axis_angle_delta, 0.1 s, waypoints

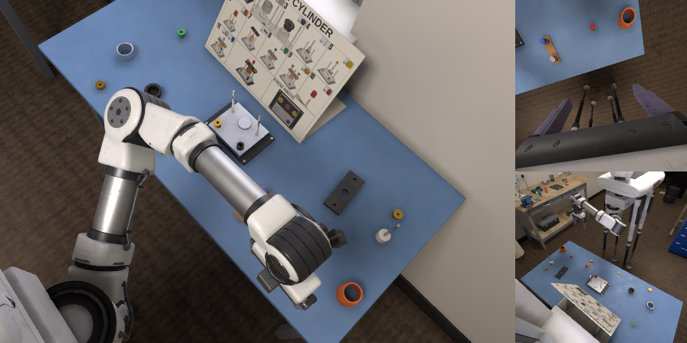R 541 -128 278, 0 0 -100, 0 -100 0, 110. Base. Camera 396 -156 1021, 30 25 -92, 77 -63 8

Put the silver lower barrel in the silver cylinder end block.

position: 0.0 0.0 0.0; rotation: -0.95 0.32 -0.05 0.1
base: 2.3 3.5 1.5
